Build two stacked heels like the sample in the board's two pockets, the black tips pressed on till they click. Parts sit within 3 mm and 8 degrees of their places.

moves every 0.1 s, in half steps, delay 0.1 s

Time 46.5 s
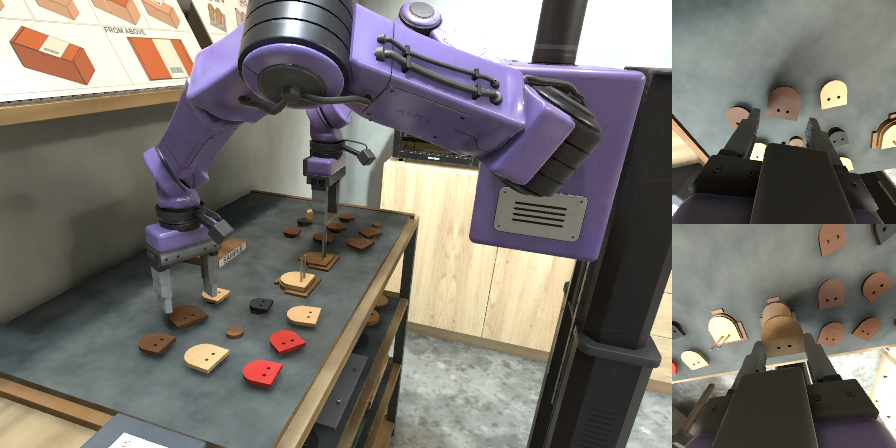C521 R497586474501600500534499594055e544490531 L444600410501600500573499569066e490502355

hold
hold
R500500500
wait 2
R506512498 L498504501
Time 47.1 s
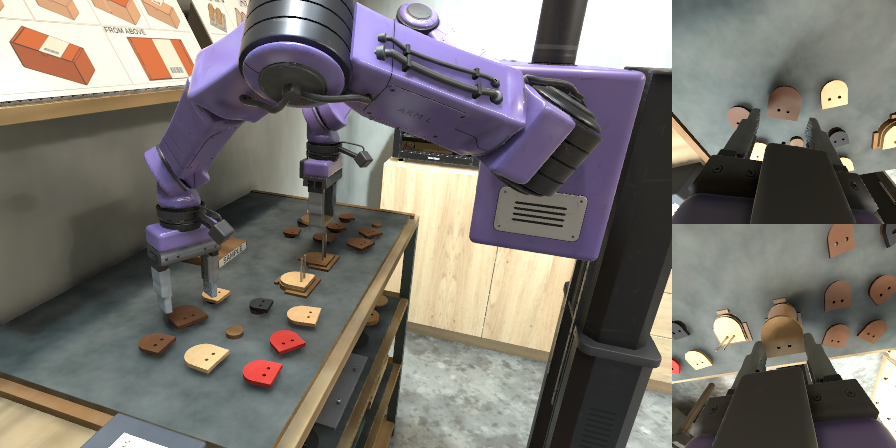C521 R495587473501600500534500594055e543491529 L444600410500600500573500569066e490502355

R512522496500500503500 L498510501
R513532494 L497514500
R509534495 L499516498
R505532496 L500516500
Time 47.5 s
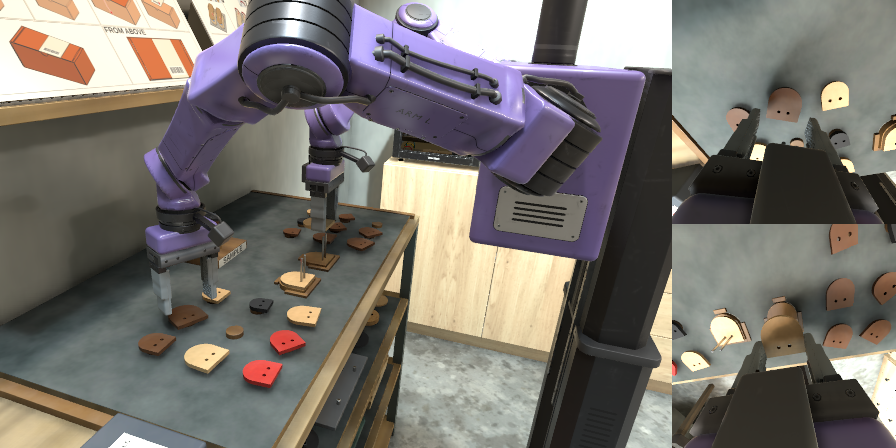C521 R497589472500600500534500594055e542492529 L444601411500600500573500569066e490502356

R502534499 L500516500
R500544500e485524497 L500518500
R500556500e481532495 L500518500
R500564500e478538495 L500518500
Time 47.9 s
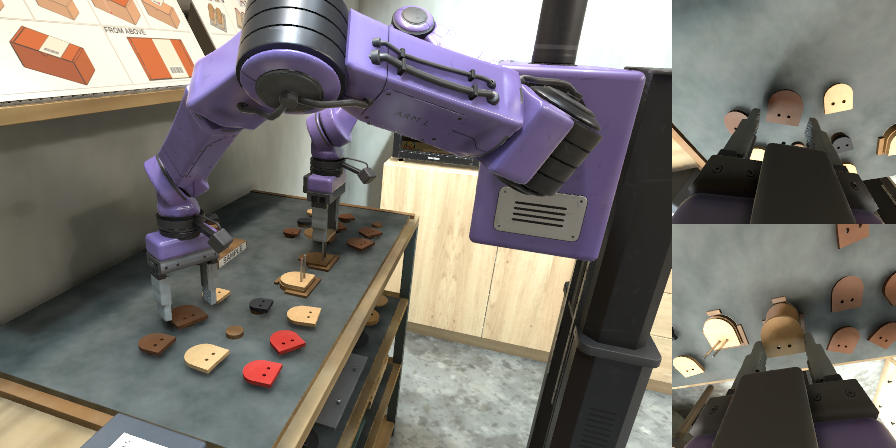C521 R497595472500600500534500594055e540494527 L444604410500600500573500569066e489503356

R500564500e478536492 L500518500
R501552502e482530491 L500518500
R503536500e489522496 L500516500
R500520500e495510497
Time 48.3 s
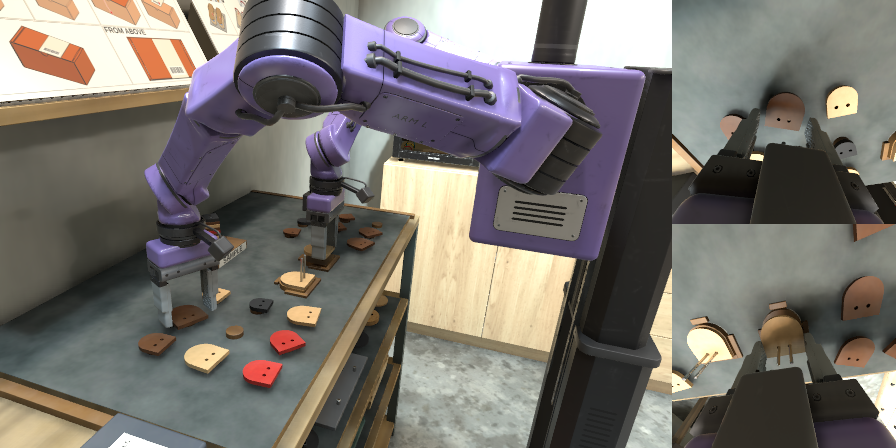C521 R497605472500600500534500594055e537500526 L444607410500600500573500569066e489505357

Re496506498 L500506500
R500504500500502500500
hold
hold
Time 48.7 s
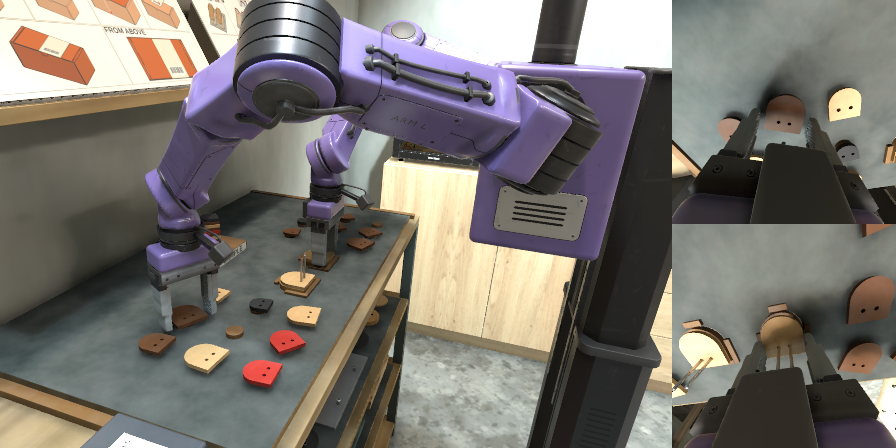C521 R497607472499600500534500594055e536501526 L444608410500600500573500569066e488505358

R500500500500500500511 L500500500500500500484
hold
R500500500
hold
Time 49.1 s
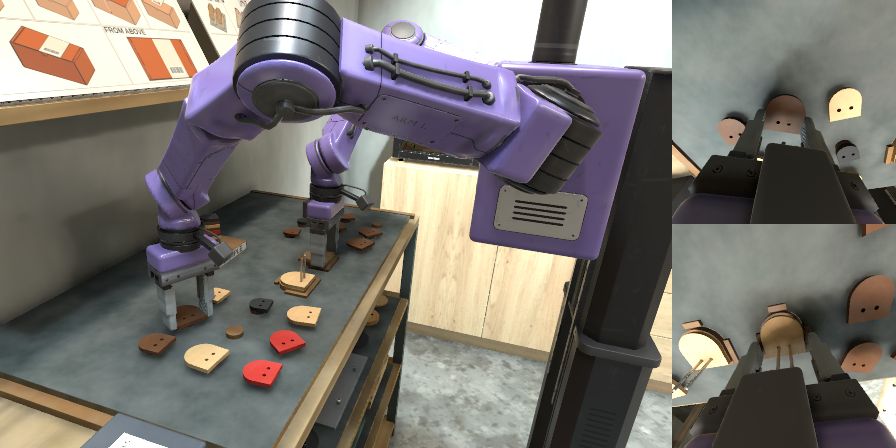C521 R497607472500600500534500594066e536501526 L444608410500600500573500569052e488505358

R501498502 L501498502500500500497
R504488502 L507486505
R513474503500502500500 L516472513500496500500
R533460509500508500500 L537458532500490500500
R557450516500516500500e539452525 L559450550500482500500e513454513
R576444523500524500500e552442532 L581446568500476500500e515446524
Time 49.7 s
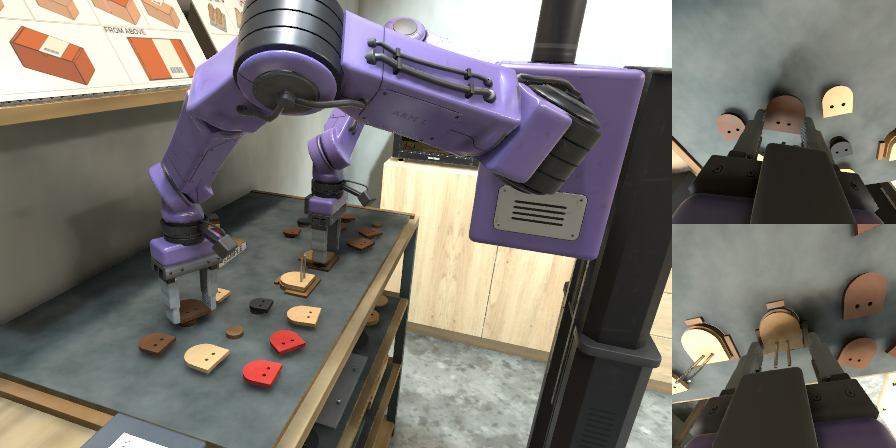C521 R499604472500600500535500594066e538498527 L446605412500600500572500570052e489503358

R588446532500528500500e563438536 L593444579500470500500e517440533
R588460547500532500500e569446544 L601446586500466500500e520436546
R580478564500532500500e572460550 L602448587500462500500e521436555
R561502574500530497500e560482552 L605450587502462499500
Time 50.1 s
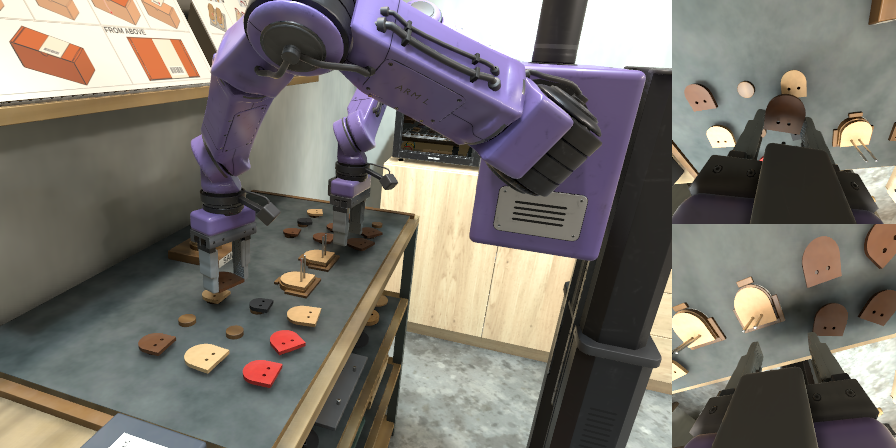C521 R511596477499600500548501588066e547489532 L459596424499600500560500580052e492494362

R541520575500526497500e546500547 L602452587502462499500
R522528565500520497500 L597458581500468497500
R509528549500514500500 L588468573499472498500
R502518532 L570482557499480498500
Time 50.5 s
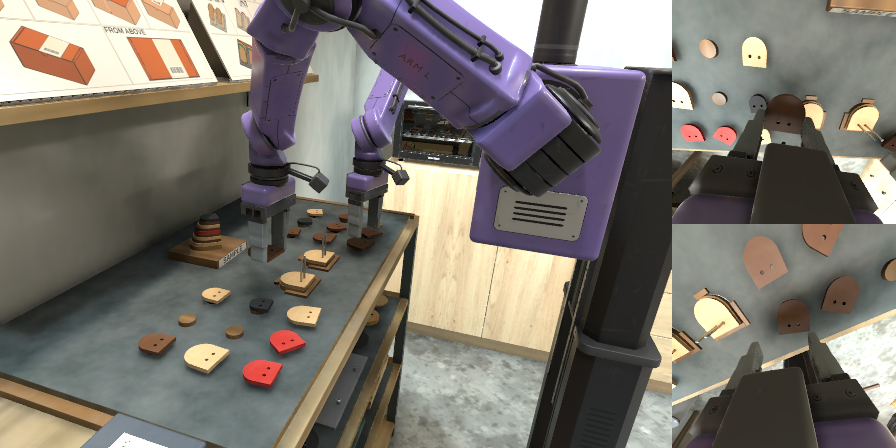C521 R519598488500600500560501580066e555487540 L475589437499600500543500590052e496484372

L553496542500486500500
L531502526
L516504513502496499500
hold
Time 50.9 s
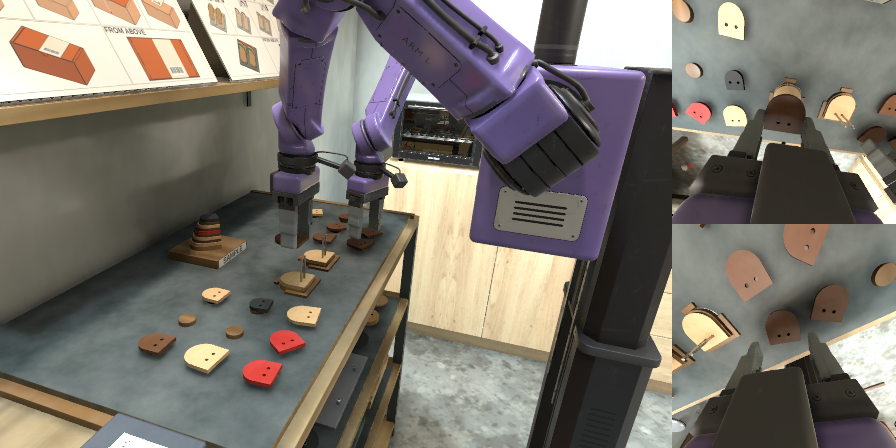C521 R519600492499600500563501578066e557488542 L485587445500600500534500594052e499480381

R500500500
hold
hold
hold
R500506500 L506510498
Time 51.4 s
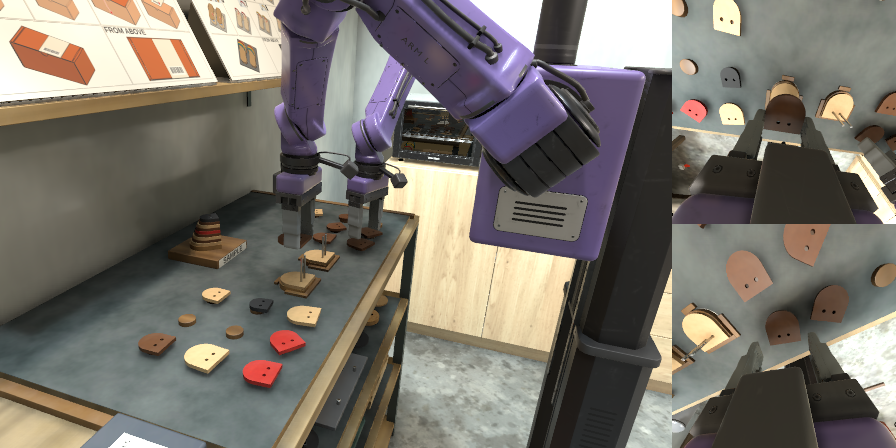C521 R519600492499600500563501578066e557488542 L486587446500600500534500594052e499480381

R500510500 L513520497500498500500
R500514500502500499500 L515530496
R498514501 L513534497e493510514
R498516501 L507534496e490514513
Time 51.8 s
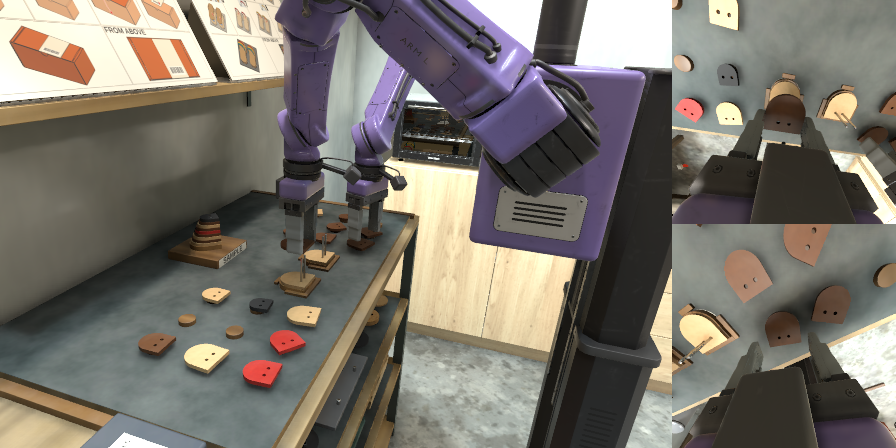C521 R519601492500600500563500578066e556489542 L487590445500600500533500594052e499480382

R500516500 L504532499e490514513
R500518500499500498500 L500540500e488518517
R500518500 L500548500e488524523
R500518500 L500556500e486528527
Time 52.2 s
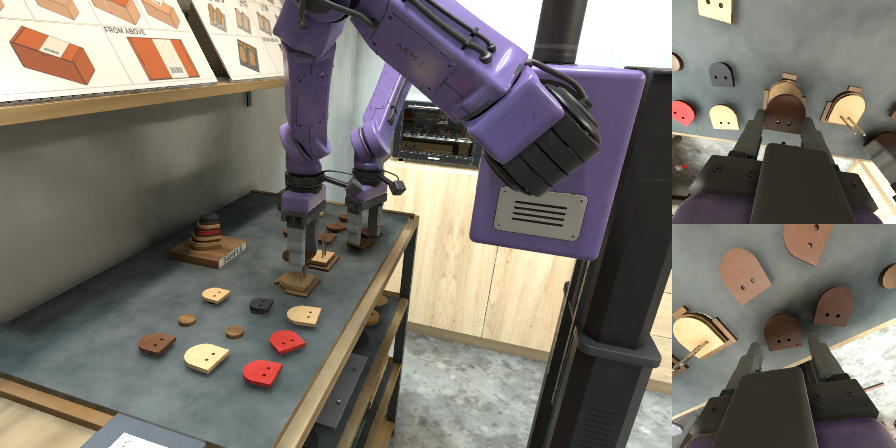C521 R519604492500600500563500578066e554490541 L488596445500600500533500594052e497482385

R500518500 L500558500e486528527
R500516500 L500546500501500502500e488524523
R500514500 L500532500e493516516
R500510500 L500518500e496510508
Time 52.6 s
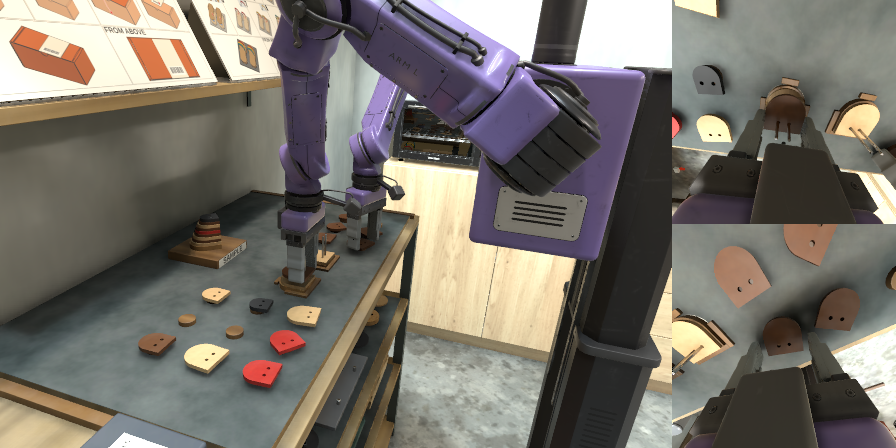C521 R519607492500600500563500578066e552492541 L488604445500600500533500594052e495487389

Le498506504
R500504500
hold
hold
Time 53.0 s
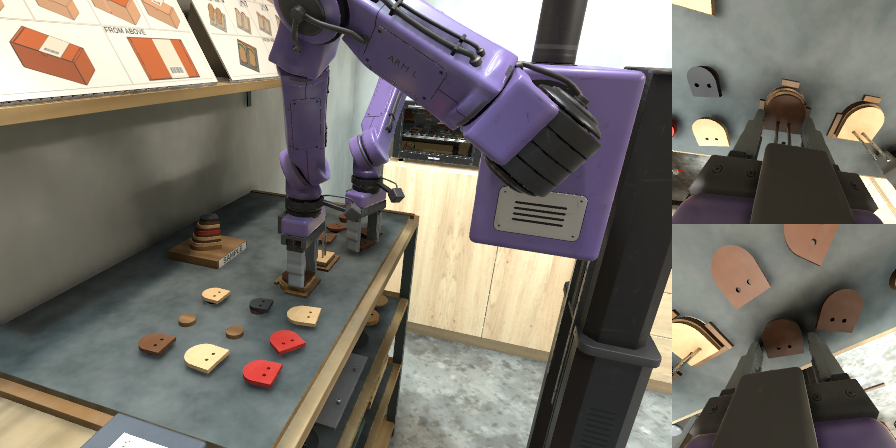C521 R519608492500600500563500578066e552493541 L488606445500600500533500594052e494488390

R500500500500500500484 L502500499500500500511
hold
hold
hold
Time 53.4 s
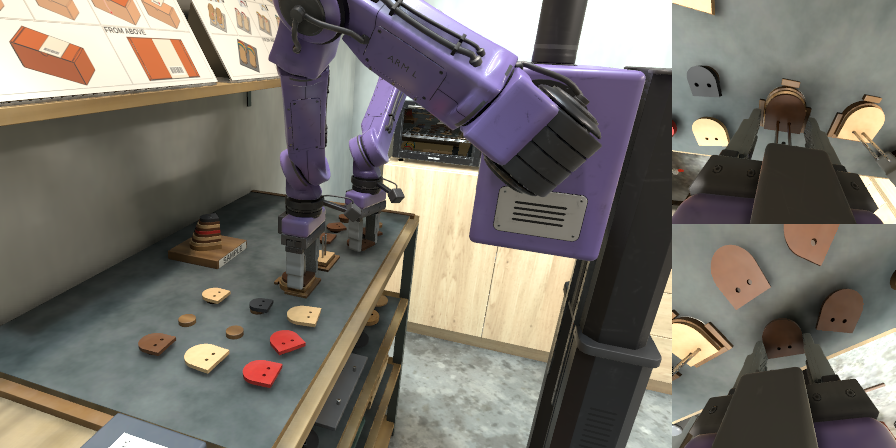C521 R519608492501600500563500578052e552493541 L488606445500600500533500594063e494488390

R500496500 L500496500
R499484498500500500497 L500482500
R496470495500498500500 L499464498500498500500
R485450484500492500500e513480500 L502436493500496500500
R469438471500484500500e506480492 L505416481500492500500e525452449
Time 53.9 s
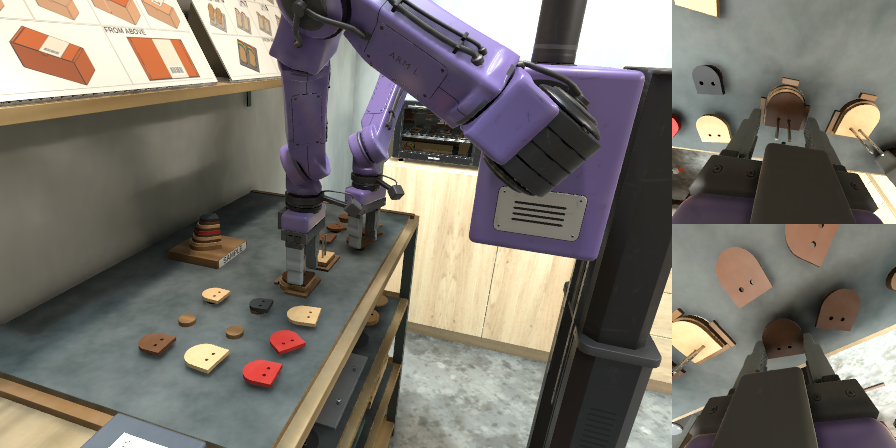C521 R519606492500600500563500578052e552492541 L488603445500600500533500595063e495486389

R450430458500476500500e493484482 L509414451500490500500e533446427
R436432447500470500500e482488471 L514430422500488500500e536450408
R427434439500468500500e470494463 L516470396499486498500e532464409
R423440434500466500500e463500458 L519508384499484498500e525480420
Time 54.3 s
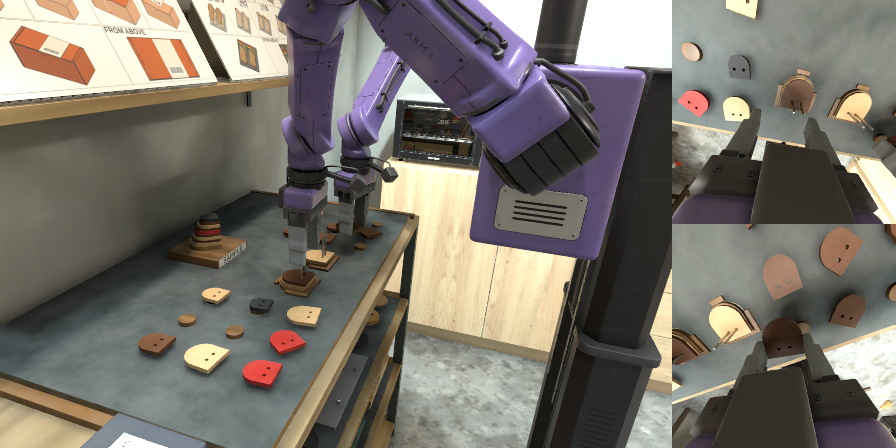C521 R511595486500600500552500585052e552489539 L489590437499600501527500596063e500478379

R426448434500470500500e460504458 L520536388499486498500e515492439
R432460442500474500500 L518548402499488498500e507500455
R446478453500480500500 L515548426e500504474
R459494466 L511542450500494500500e495508491
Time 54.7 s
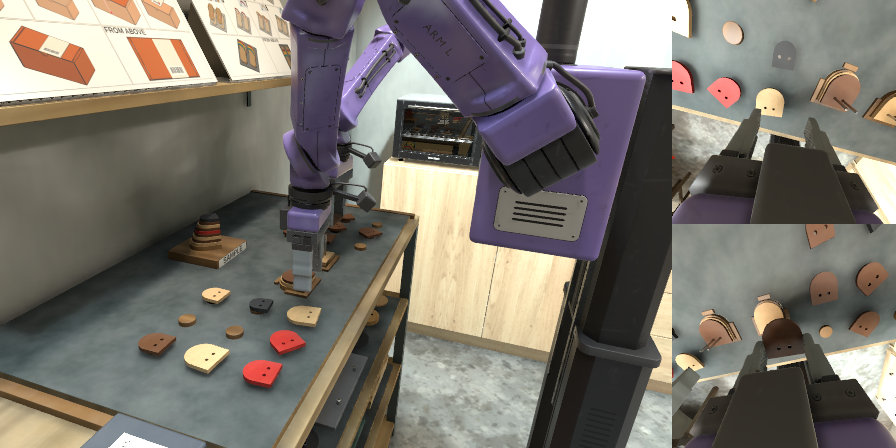C521 R499587476501600501538499593052e546489532 L491595420500600501520500598063e503476367

R475502479498492501500 L506528472
L504516486
hold
hold
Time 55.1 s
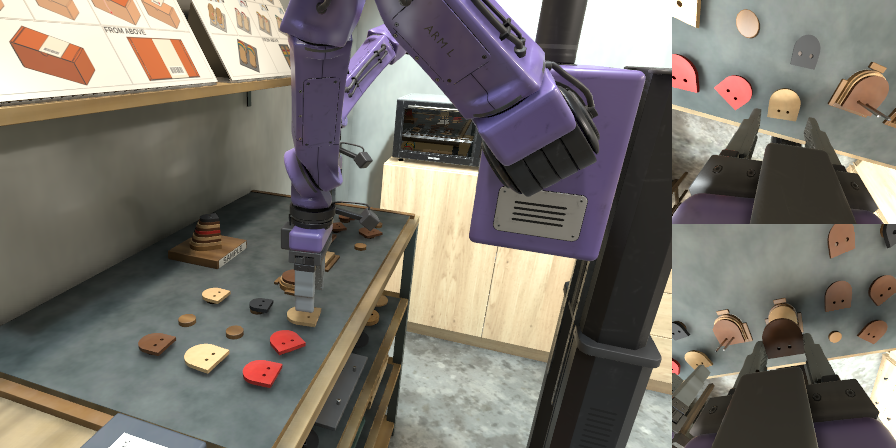C521 R495587473501600500533500594052e543491528 L492600415500600501518499598063e502477366

L500500500
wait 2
R507510499 L500506500
R512520498 L500510500
R513532497 L500514500497500500500
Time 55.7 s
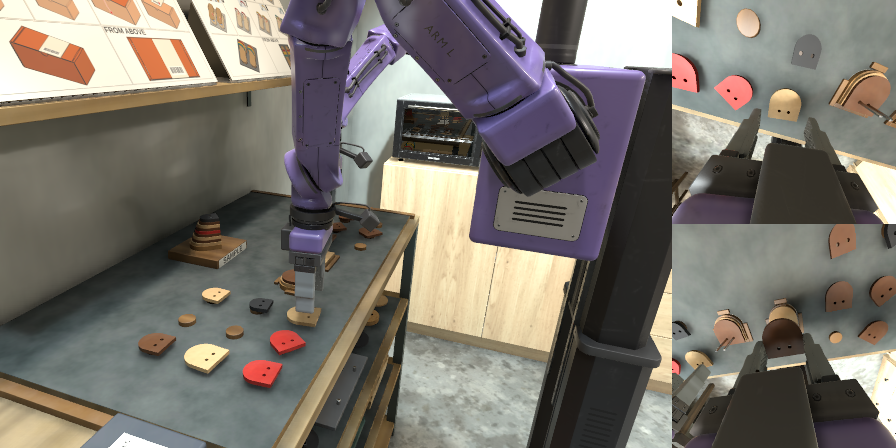C521 R495587472500600500533500594052e542491528 L492600415500600501518500598063e502477366

R509534498 L500514500
R504534499 L500516500
R503534500 L500516500
R500542500 L500518500
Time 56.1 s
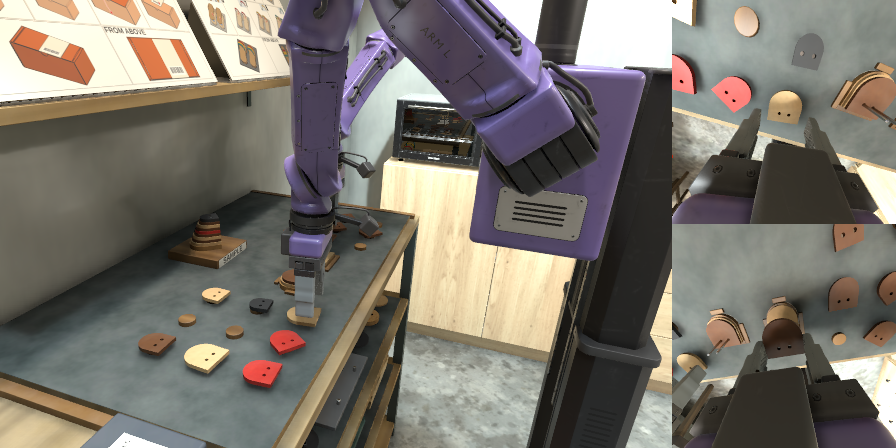C521 R497592472500600500533500594052e541492528 L492602415500600499518501598063e501478369

R500550500e482528494 L500518500
R500556500e479534494 L500518500
R500558500e481536495 L500518500
R500546500 L500518500
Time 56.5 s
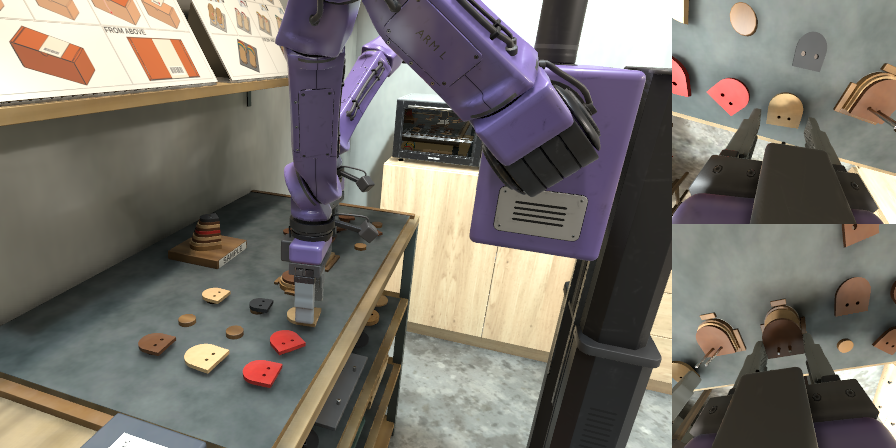C521 R497599472500600500533500594052e539496527 L492605415500600499518501598063e499479371

R502532499 L500516500
L500512500
R500508500
hold
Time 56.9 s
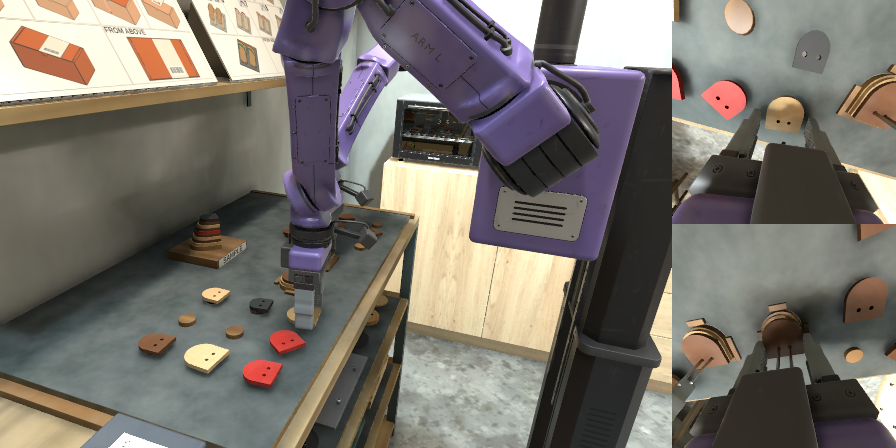C521 R497606472500600500533500594052e536500526 L492608415500600499518501598063e498480373

hold
hold
R501500502500500500511 L502500499500500500484
hold
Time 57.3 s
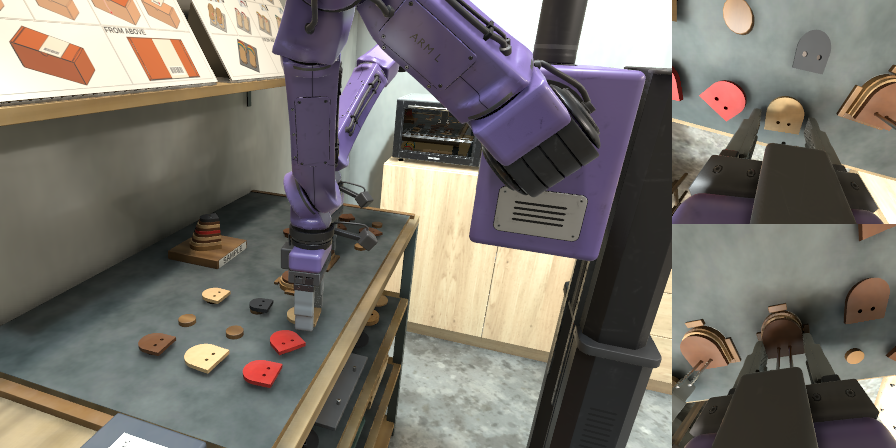C521 R497606472500600500533500594052e536500526 L492608415500600499518501598063e498481373

hold
R500500500 L500500500
R500492500500502500500 L500490500
R502476499 L501476502500500500497e509490477
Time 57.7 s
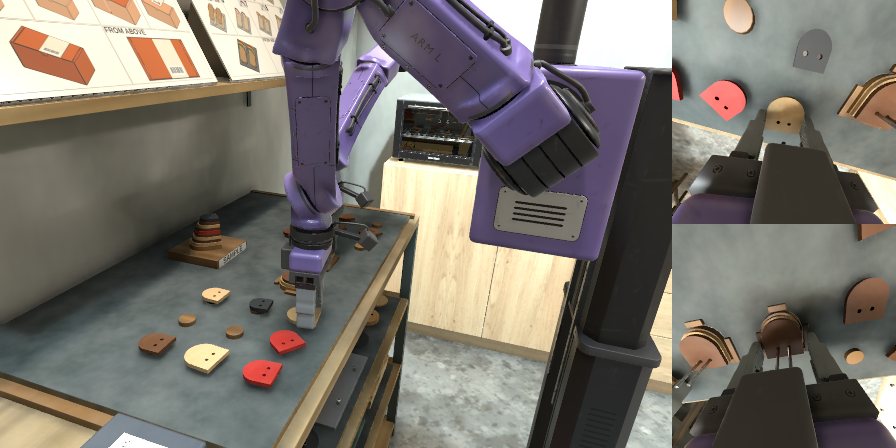C521 R497606472500600500533500594063e536500526 L492608415500600499518501598050e498480373

R505452503500506500500 L500452510500502500500e517482468
R509426511500514500500 L500428526500504500500e525474464
R522410526500522500500 L502418550500506500500e526472481
R535408546500530500500 L503420580500508500500e519478510
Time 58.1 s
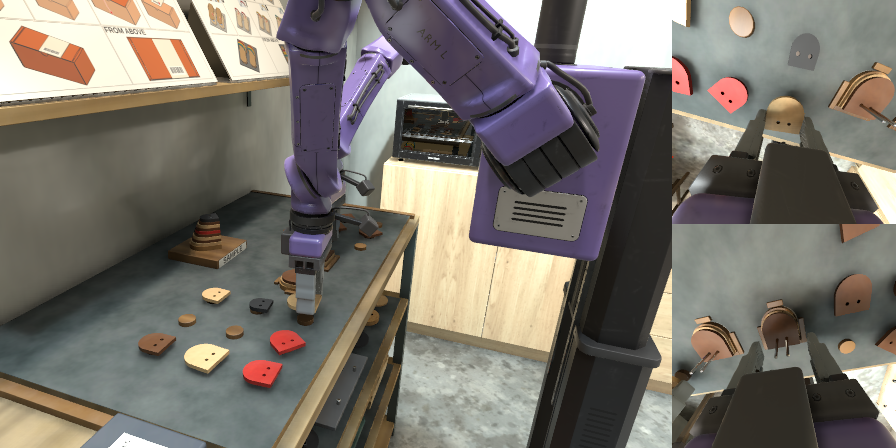C521 R498599473500600500538500593063e539496527 L492600417500600499519501598050e500478370

R551424569500536500500 L505434604500508500500e507488541
R564450587502540499500 L505450623500510500500e498498567
R573478598502542499497 L507466631500510500500e490508583
R576500603502544499500 L506478634500512500500
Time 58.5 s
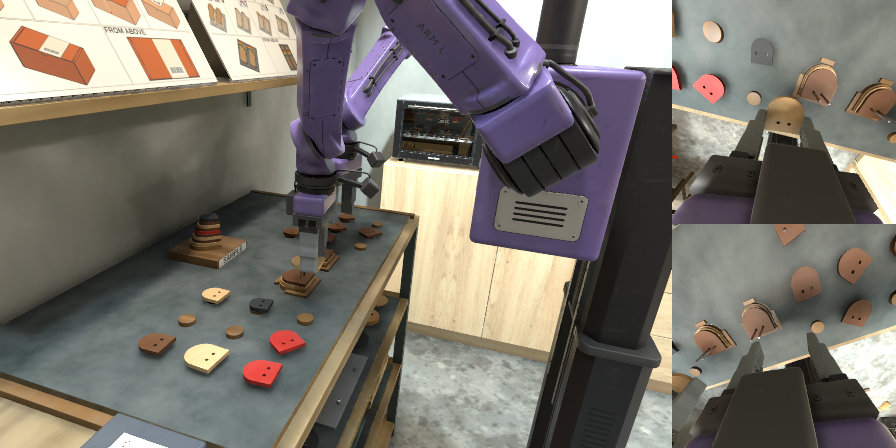C521 R505587484500600500555500584063e550486535 L493590433499600499524501597050e502475374

R579516603502544499500e591494568 L508486636502512499500
R579528603500544497500 L506488637502510499500
R574540594499540498500 L507490631502510499500
R564552582499534498500 L505492623e500532585
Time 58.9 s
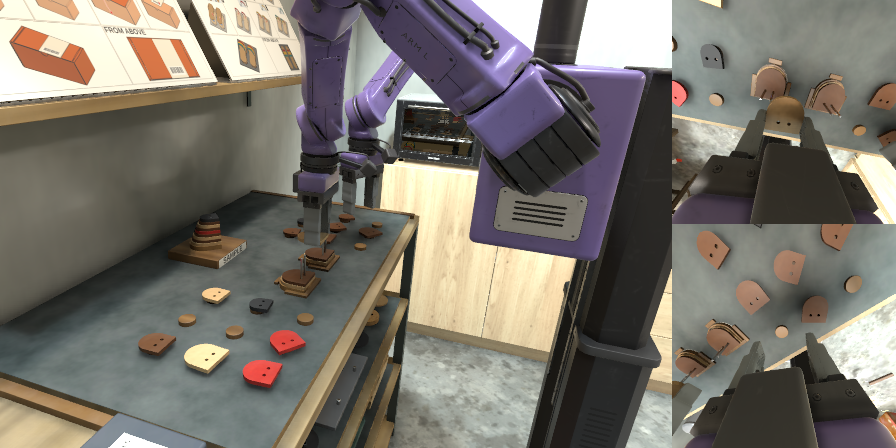C521 R517589500500600500573500569060e565484545 L494588454500600499529501596050e501478389

R548556562502526499500 L504494603503506500500e501532571
R532554539502518499500 L503498580503504500500e501528556
R516542520502512499500 L500500554e500520538
R508526509
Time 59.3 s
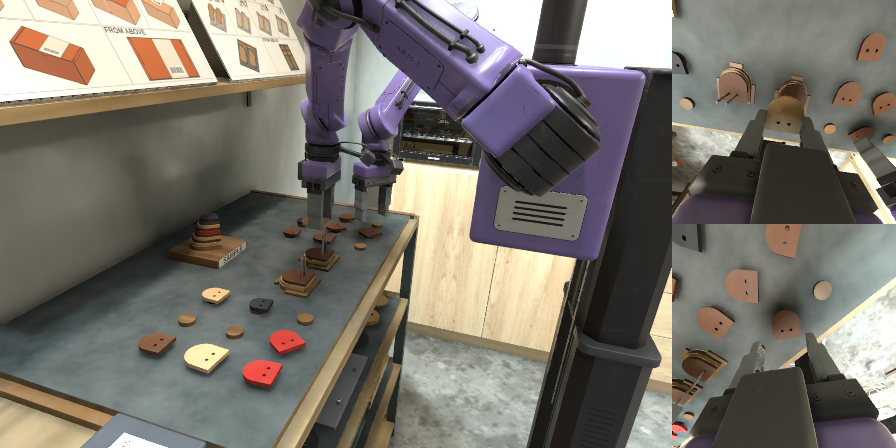C521 R525598509500600500582500558060e573487551 L495587470500600499533501595050e501483401

L500500513500502500500
hold
hold
hold
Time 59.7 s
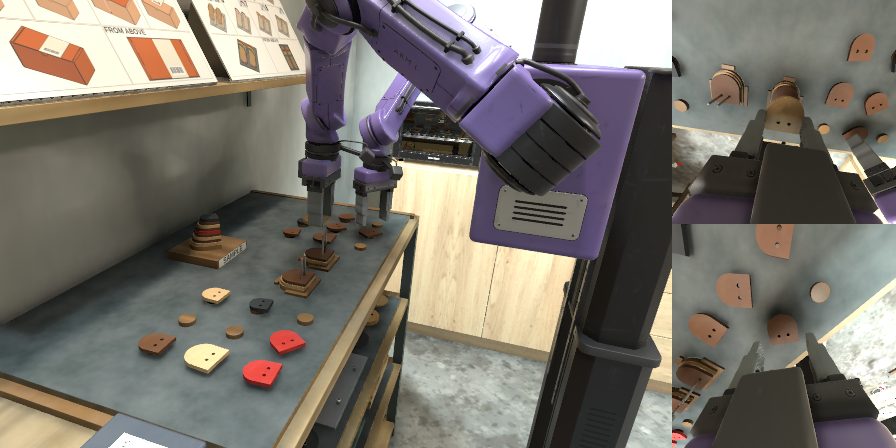C521 R525600510500600500583500556060e572488551 L495587473500600499534501594050e501485404

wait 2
R500504500 L509510498501500502500
R500510500 L515522496
R500514500e494510502 L517532496
R500516500e493512504 L512536496
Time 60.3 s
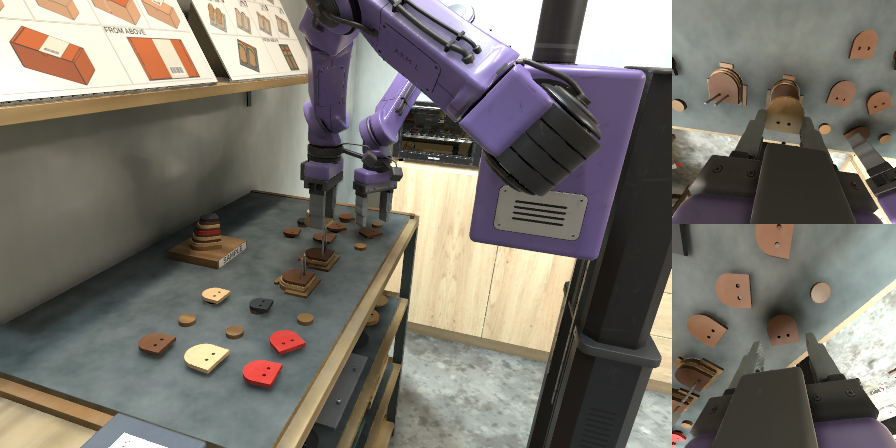C521 R525601510501600500583499556060e571489551 L496589473499600500534501594050e501485404

R500514500 L506534498502500499500
R498516501 L503534497
R499516498 L502538499
R499518498 L500544500
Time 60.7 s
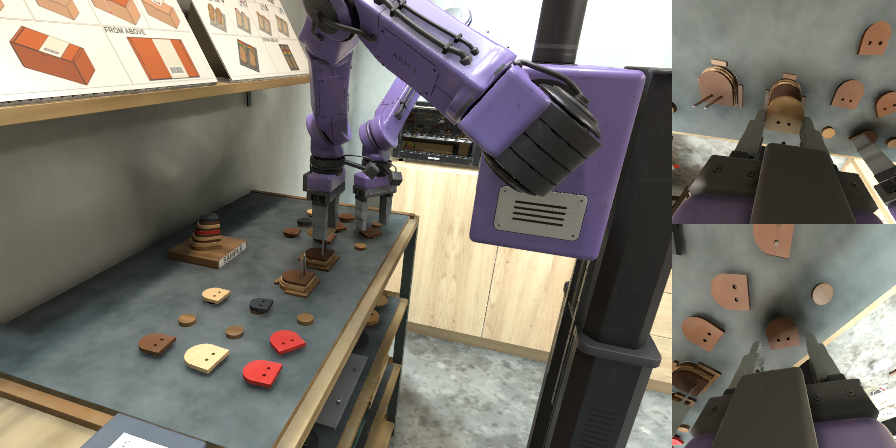C521 R525603510501600500583500556060e570490552 L497594472500600500534500594050e501487406

R500518500 L500550500
R500518500 L500550500e491530518
R500516500 L500540500
R500514500 L500528500
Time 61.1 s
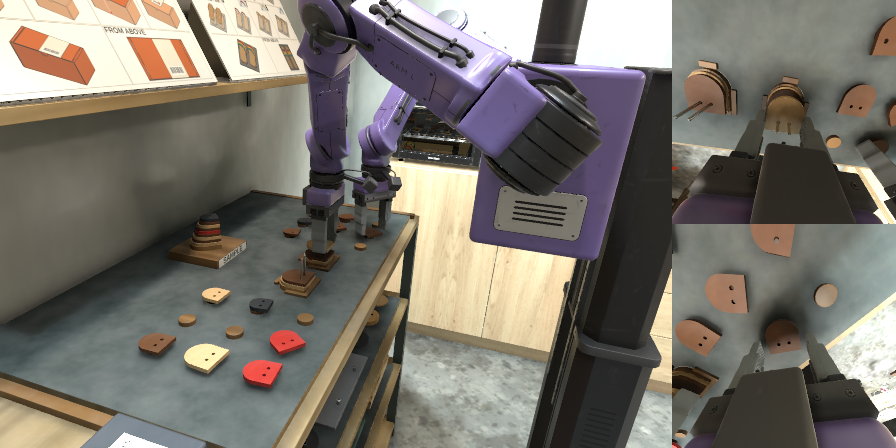C521 R525606510501600500583500556060e568492551 L497602472500600500534500594050e500490409

R500512500 L500516500
hold
hold
hold
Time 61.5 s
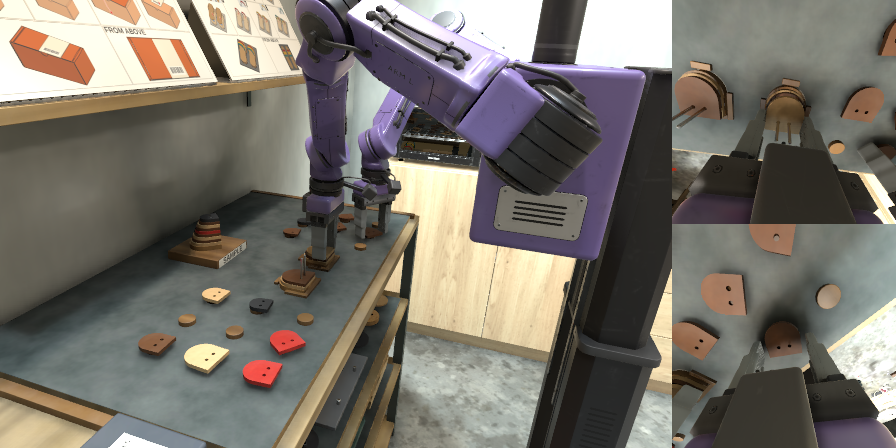C521 R525608510501600500583499556060e567492551 L497605472500600500534500594050e500493410

hold
R500500500501500502484 L500500500500500500511
hold
hold
L500500500
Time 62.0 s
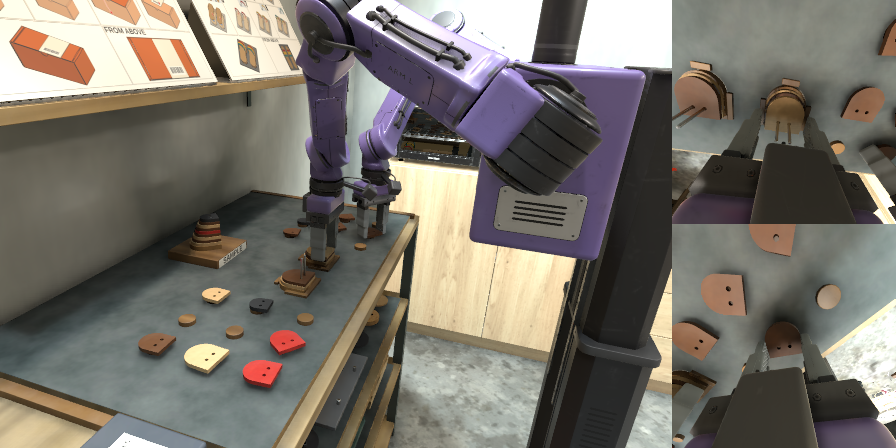C521 R525608510500600501583500556047e566492551 L497605472500600500534500594061e500493410

R497492497 L500490500
R492478491500498500497 L499472498
R481464474500490500500e499488493 L497446490500502500503
R465452454500480500500 L492418478
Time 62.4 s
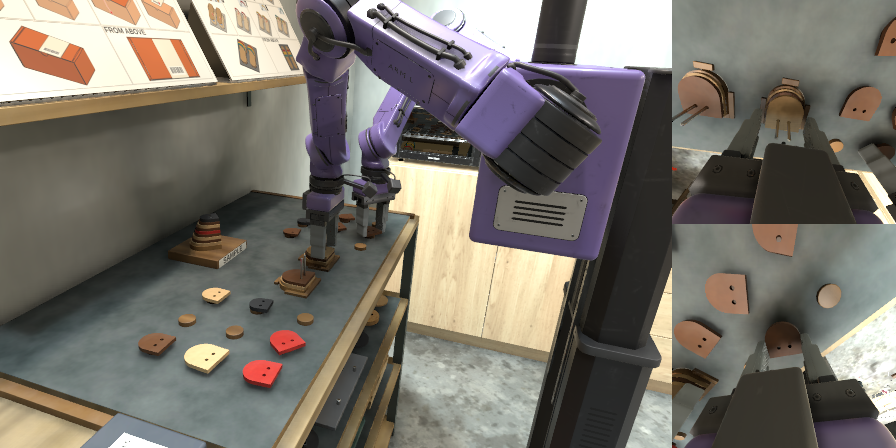C521 R525606510500600501583500556047e567492551 L497602472500600500534500594061e500492410

R450446432500470500500 L480406454e502444426
R437446420500462500500 L468410423500502500500e499444400
R434448412499456498500 L454432393e493454384
R432450411497452500500 L446460374500502500500e491468375
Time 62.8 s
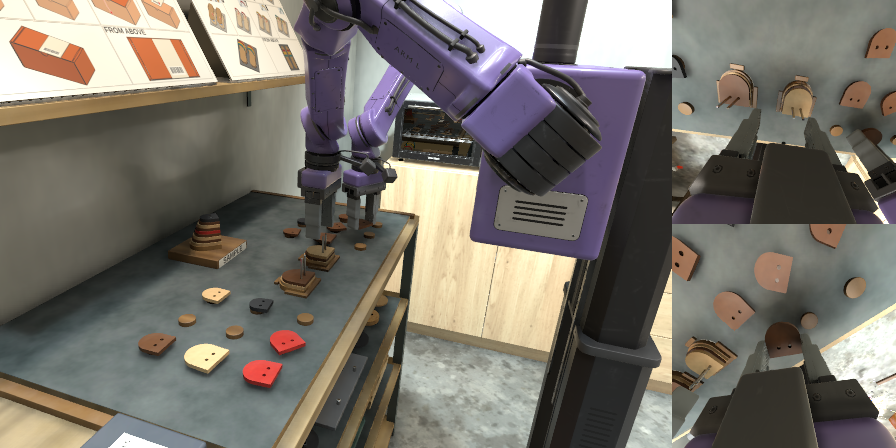C521 R517598500500600501573499569047e562489547 L494589465499600501535500594064e500484400

R432452411497452500500 L442482366e491484375
R432454411498452501500 L441498362499504498500e493496377
R434456412498454501500 L442506359e497504376
R435460414500458500500 L440512358499504498500e501510378
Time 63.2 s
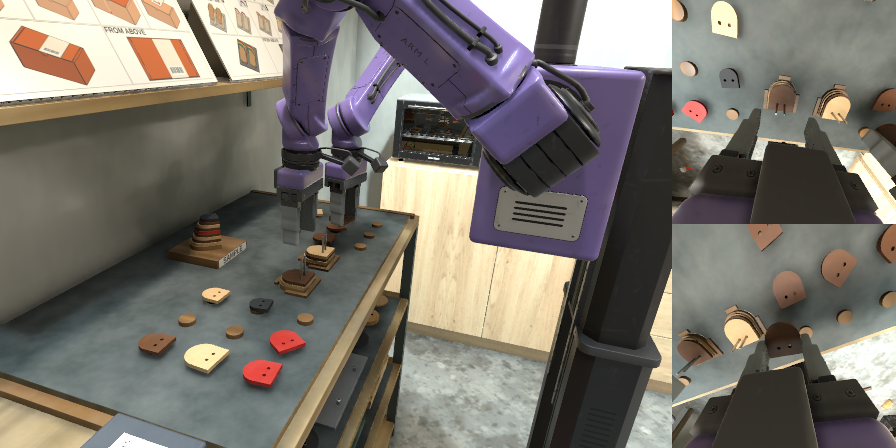C521 R506591486500600500552500585047e553489539 L485585444500600501536499593064e499480380

R442472423500466500500 L440514358e507516378
R453486440500476500500 L440514358498504501500e514522381
R469498458498484501500 L442514359e520528383
L442514359e526532386
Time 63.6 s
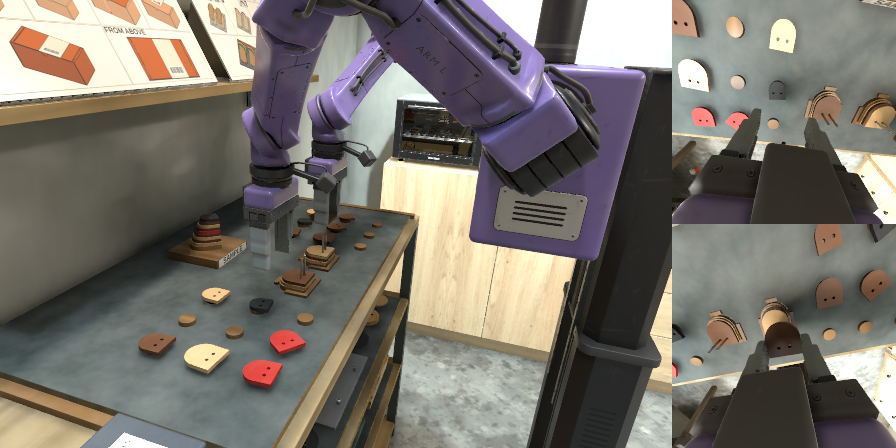C521 R497587475500600501536499593047e545490531 L475587422500600501538499593064e499482361

L442516359497502500500e529538394
L442522359497502500500e530542401
L444532368497504500500e525544417
L451546383e518548434
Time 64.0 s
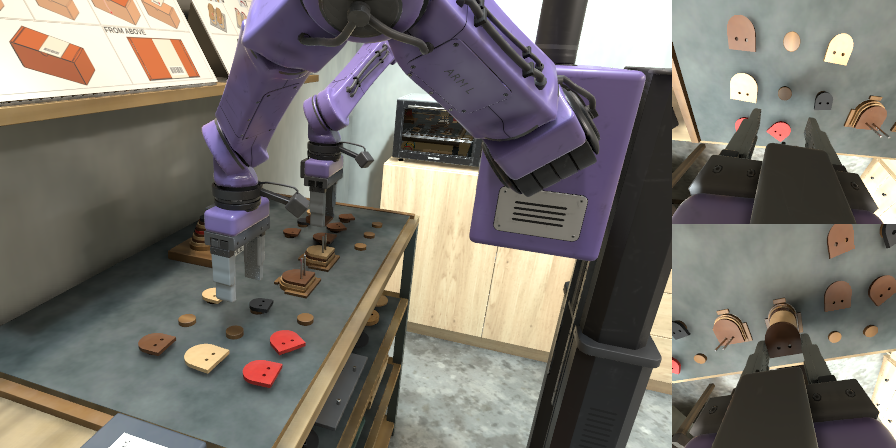C521 R496587473500600500533500594047e543491529 L465589401500600501539499592064e503487343

L461554408
L475556438
R500500500 L485544466
L495528484
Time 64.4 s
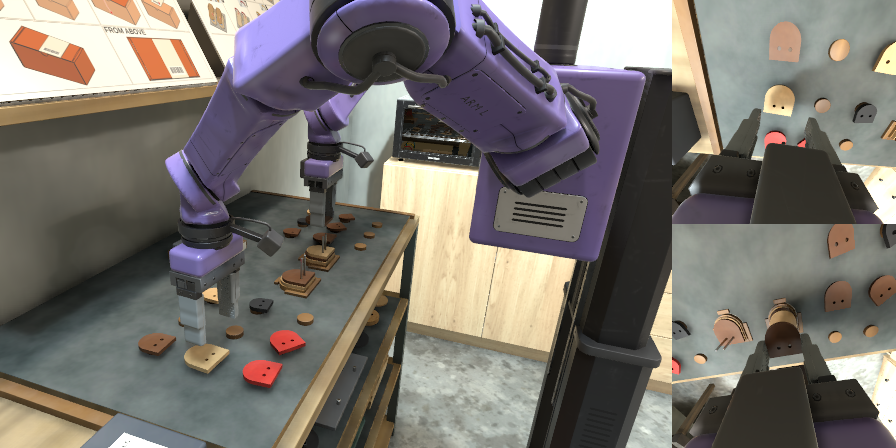C521 R495587473500600500533500594047e543491529 L459597387500600500540500592064e505494334

hold
hold
hold
hold
L500500500
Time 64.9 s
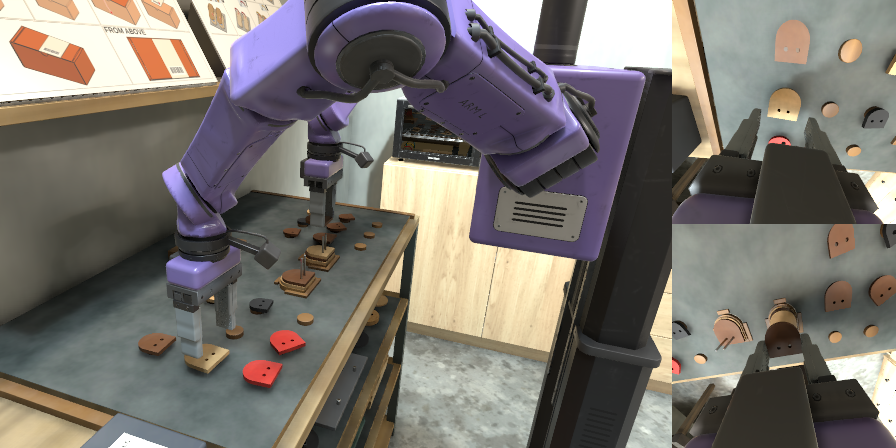C521 R496587473500600500534500594047e543491529 L459600385500600500540500592064e504496334

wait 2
R506510498 L500504500
R510520497 L500510500
R512532496502500499500 L498514501
R509534498 L497516500
R504534499 L497516500
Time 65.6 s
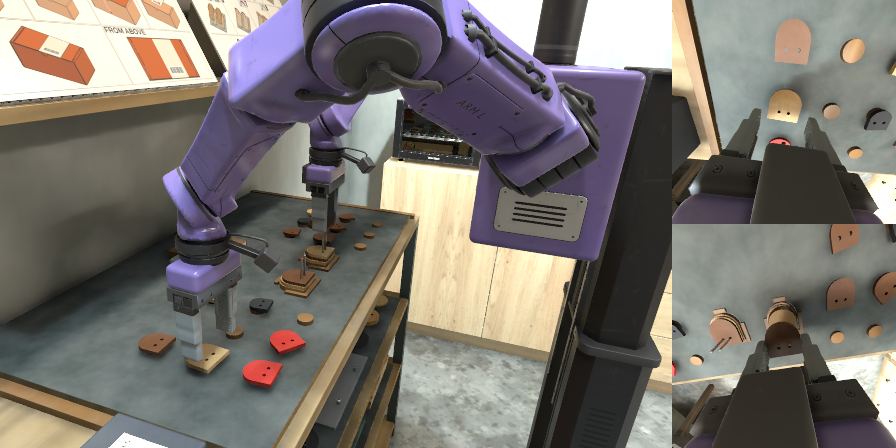C521 R497590472500600500533500594047e542491528 L459601385500600500540500592064e504496335

R502534499 L500516500502502499500
R502536499 L500516500
R500540500e486524499 L500516500
R500542500 L500518500
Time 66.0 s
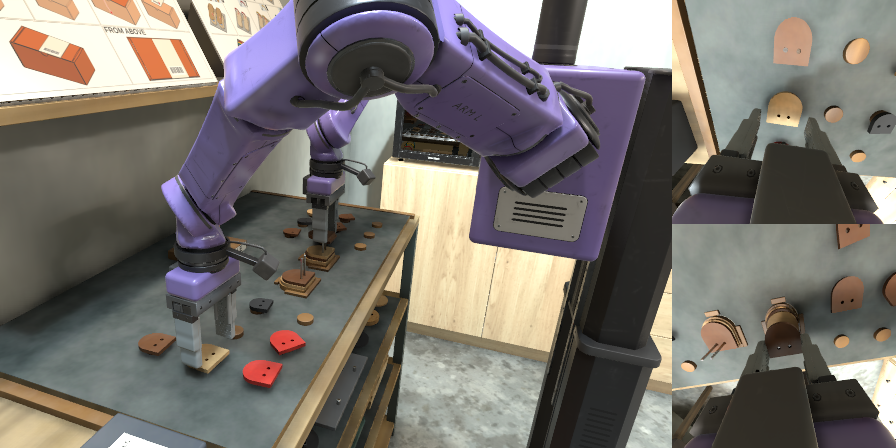C521 R497596472500600501534499594047e540494527 L458604385500600500541500591064e503497336

R500542500 L500518500
R500534500 L500518500
R503524500 L500516500
L500512500
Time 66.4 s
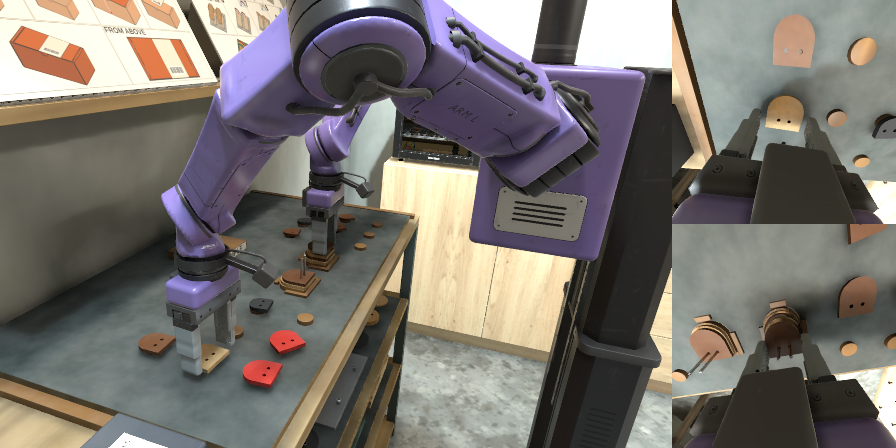C521 R497602472500600501534499594047e538497526 L458607385500600500541499591064e501498336

R500506500
R500502500
hold
hold
R500500500500500500511 L500500500500500500484
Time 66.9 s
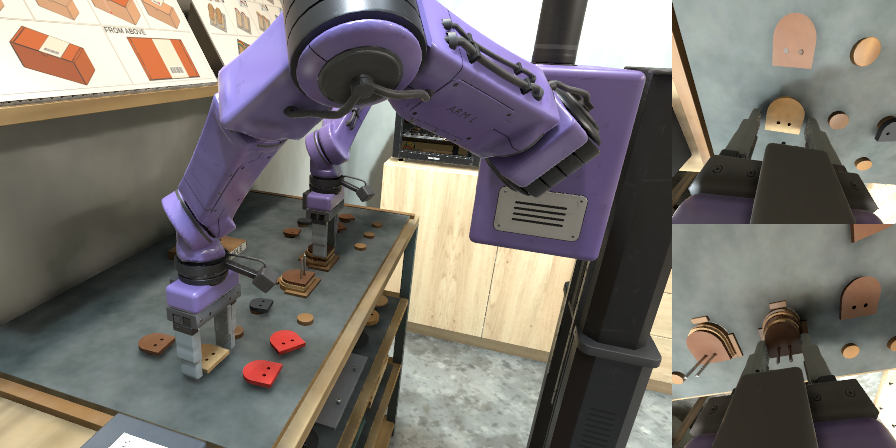C521 R497603472500600500534499594047e537498526 L458608385500600501541499591064e501499337

hold
hold
L501500502500500500497
R500492500 L504492505
R501476502 L506480511e506494495
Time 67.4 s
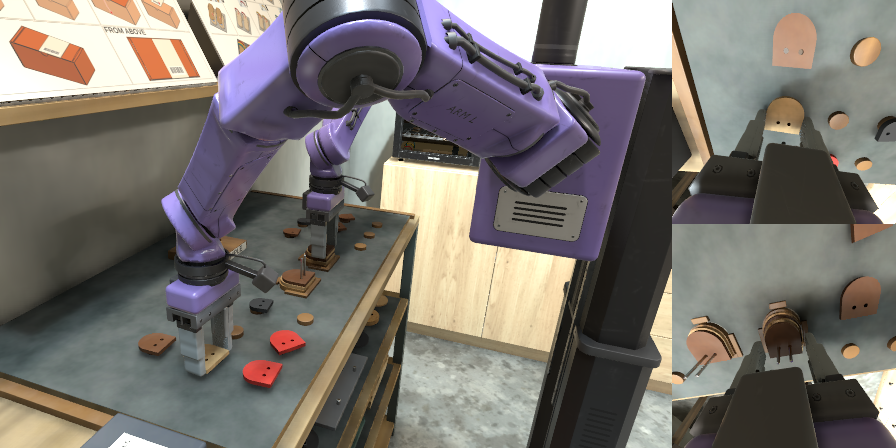C521 R497603472500600500533499594058e537498526 L458608385500600501541499591050e501499337

R501454504500500500503 L514466530e505482503
R502428512e530466524 L527458558500498500500e498472523
R502424534 L538454588e490460544
R505436566 L549454607500496500500e485454561
